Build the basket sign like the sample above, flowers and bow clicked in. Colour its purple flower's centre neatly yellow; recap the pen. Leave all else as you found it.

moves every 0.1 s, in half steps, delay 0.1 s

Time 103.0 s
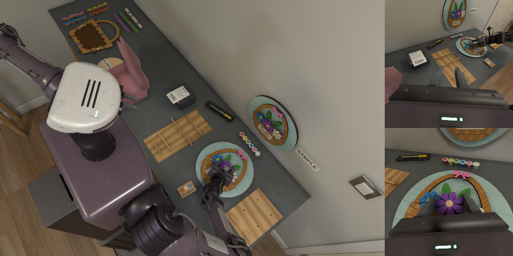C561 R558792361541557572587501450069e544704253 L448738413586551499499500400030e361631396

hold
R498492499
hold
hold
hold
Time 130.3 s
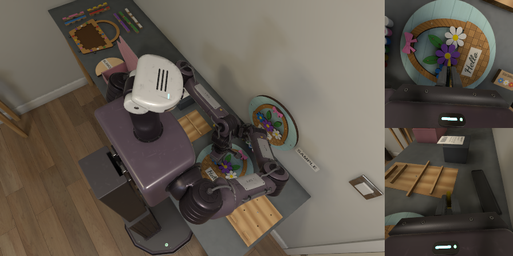C561 R545785412436559548560500580011e577699314 L550785361513598489434500425011e497699426

L507500493
L509500497
L510500499
L508500503
L507500504
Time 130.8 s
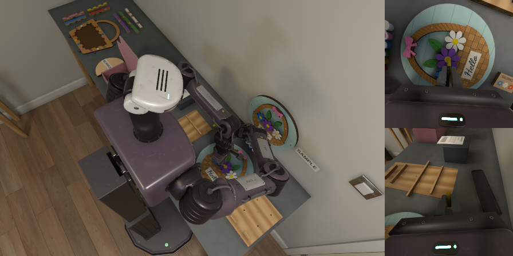C561 R545785412436559548560500580011e577699314 L552785360513598488434500425011e498699425

L505500508
L503500509
L500500512
L495500511
L492500509
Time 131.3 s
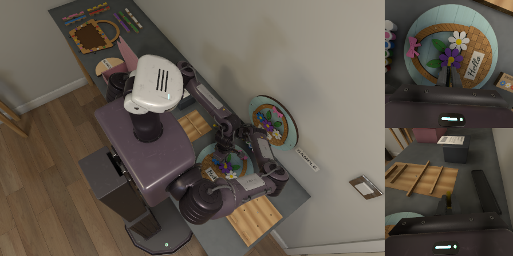C561 R545785412436559548560500580011e577699314 L553785363513598488434500425011e498699425

L490500508
L490500505
L489500502
L487500499
L488500497
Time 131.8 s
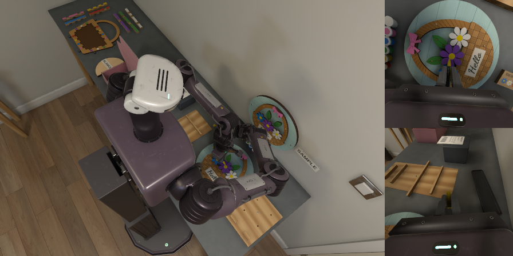C561 R545785412436559548560500580011e577699314 L551785364513598489434500425011e496699427

L489500495
L489500491
L493500488
L496500488
L500500488
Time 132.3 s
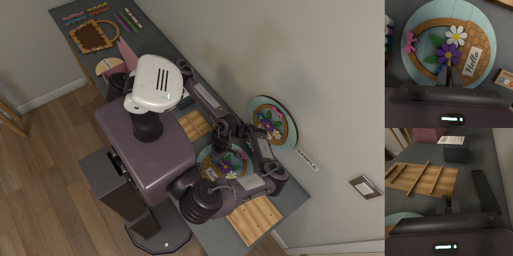C561 R545785412436559548560500580011e577699314 L549785362513598489434500425011e496699427

L502500489
L504500491
L507498493
L505494496
L499488502
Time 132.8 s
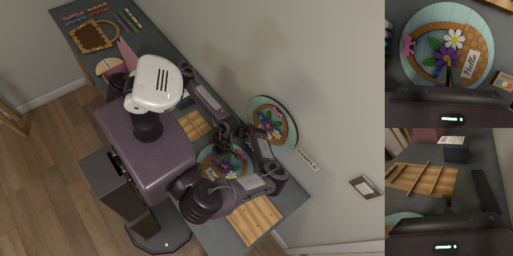C561 R545785412436559548560500580011e577699314 L551785360513599489434500425011e498699425

L489480517
L482476531
L485482523
hold
hold
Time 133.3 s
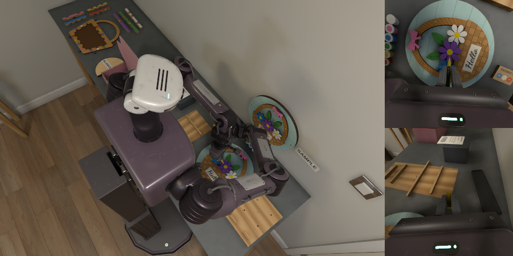C561 R545785412436559548560500580011e577699314 L548781365513598489434500425011e495697429

hold
hold
hold
L497500501
hold
L497500501
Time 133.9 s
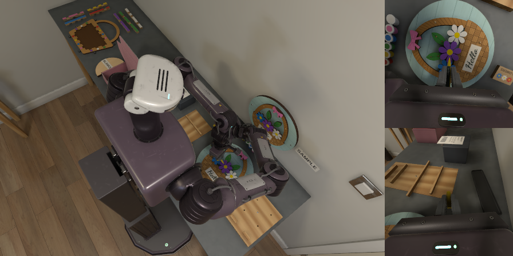C561 R545785412436559548560500580011e577699314 L548781365513598489434500425011e495697429

hold
hold
L482484524495500492500
L466472552490498486500
L455482573483498482500
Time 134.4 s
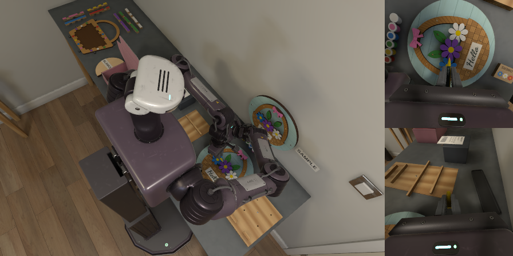C561 R546785411436559549560500580011e577699314 L545778370518597486434501425011e487696437

L449502582483498479500
L448508583481498478500
L449508582481498478500
L451508583484496477500
L451508583484496477500
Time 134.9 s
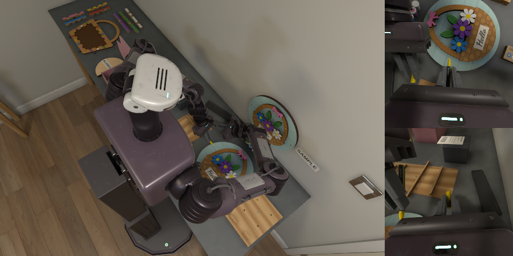C561 R545785412436559548560500580011e577699314 L532780393537588470436501423011e446691450

L451508583483498479500
L451508583483498479500
L453506584482496476500
L457506582482496476500
L475508572484498480500
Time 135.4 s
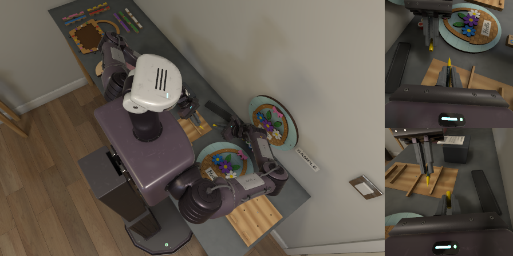C561 R545785412436559548560500580011e577699314 L519782417556572458439501421011e421683448

L497510560486498484500
L520510546488498485500
R497498501 L530510534490498486500
R470498521 L520506518
R443500540 L505502503
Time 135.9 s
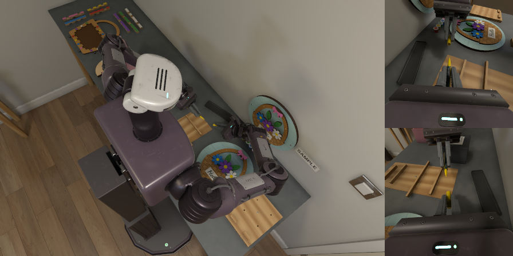C561 R543785414436559548560500580011e576699316 L523785429564559452440500420011e424687448

R454498530
R483498508
L499498494500500500500
hold
L502498497
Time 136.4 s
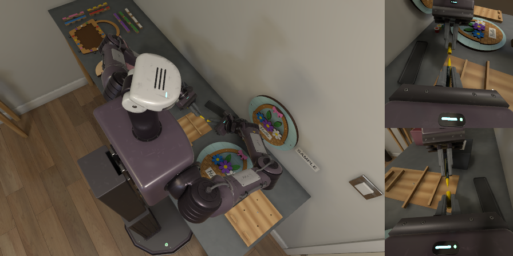C561 R537785418436559548560500580011e574701319 L522785429565559452440500420011e424687448

hold
L502498497
L509498489
L517498485
L520498484
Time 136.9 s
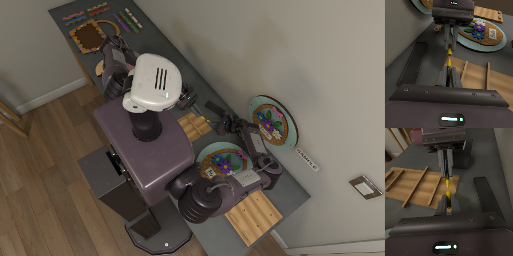C561 R537786418436560548560500580011e574701319 L525785428564559452440500420011e426688448

L517498485
L517498485
L517498485
L519498481
L522498481
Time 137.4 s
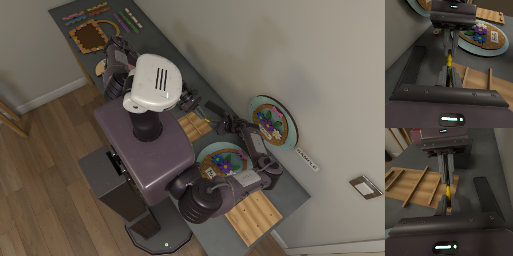C561 R537786418436560548560500580011e574701319 L530785424564559452440500420011e429690448

L522498481
L522496481
L523496479e524506504
L521496478
L518494480
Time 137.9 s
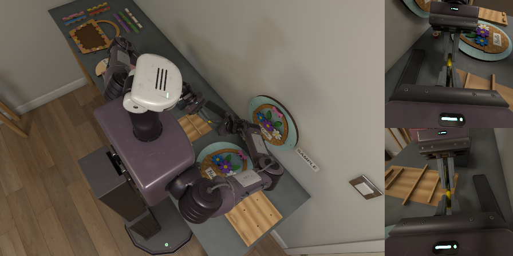C561 R539786417437561548561500580011e575700318 L534785421564561453441500420011e432691449

L504494491
L485494505
L479494510
L487498506
hold
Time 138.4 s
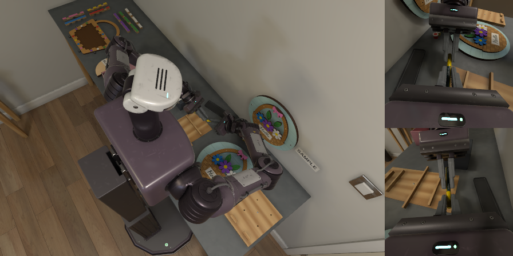C561 R537785419436559548560500580011e574701319 L531784423565559452440500420011e430690449

hold
hold
R503498495500500500521
L494498501
hold
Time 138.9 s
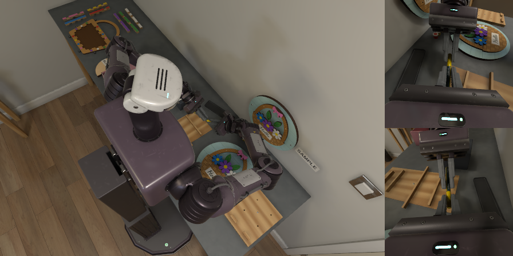C561 R537785419436559548560500580011e574701319 L532784423564559452440500420011e430690449

hold
hold
hold
R516490482
R545474456
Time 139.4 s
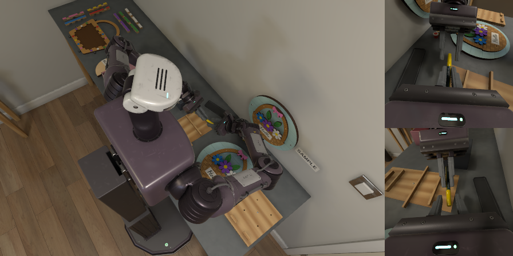C561 R538785417436560548560500580032e575700318 L531785423564559452440500420011e430690449

R556452439 L517496511
R541432433 L549494539
R524420434500500500518 L572492561502502501500
R515416436 L577492569
R508436451 L570496562
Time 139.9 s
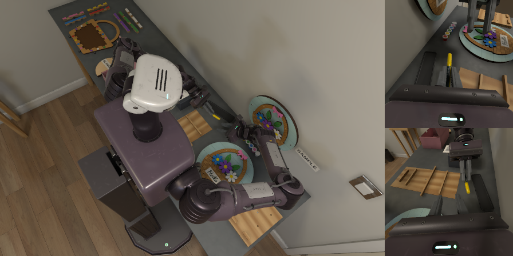C561 R549767400436560549561500579039e586688297 L545784435564560451439500421011e442693450

R500470474 L561506549501500498500
L548522529
L532536509
R498498499 L518534498
L506516494502500501500
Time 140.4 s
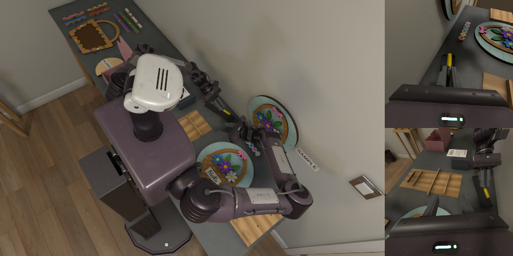C561 R549763397436560548560500580050e587686294 L556789442564559451439500421011e455698448

hold
hold
hold
hold
hold
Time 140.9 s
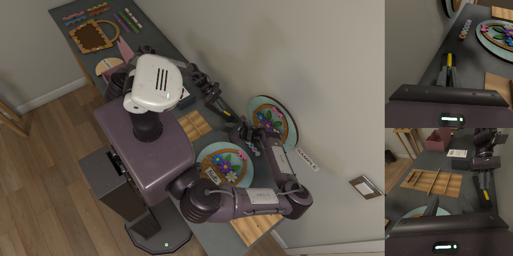C561 R549763397436560548560500580050e587686294 L557791442564560451439500421011e457699447

hold
L499496497
hold
hold
L504514493
L510530488498500499500
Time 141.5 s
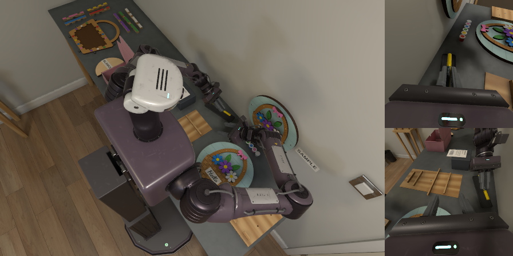C561 R549763397436560548560500580050e587686294 L557791442564560451439501421011e458699446

L509530489
L503522495500500500510
L499510497
hold
hold
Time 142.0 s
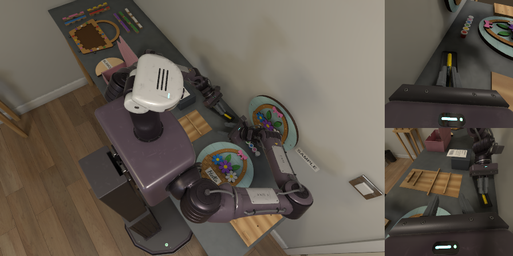C561 R549763397436560548560500580050e587686294 L559797440564559451439500421011e461703444

hold
hold
hold
hold
L499494497
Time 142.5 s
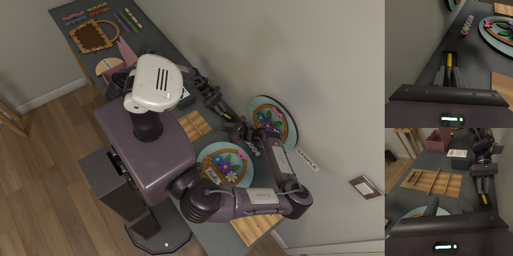C561 R549763397436560548560500580050e587686294 L559797441564559451439500421021e461703444

L497476498
L494458498
L482448498
L468446494500500500529
L451442495
